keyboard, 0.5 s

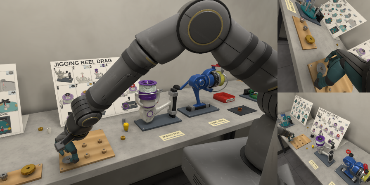R -222 369 445, 0 100 0, -80 0 59, 24, tips 13 14 91, 14 65 92, 5 36 62. Base. Camera 390, 0 33 95, 100 1 0

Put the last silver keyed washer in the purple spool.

> f3 x5 thumb 0 5 0 index 0 -5 0
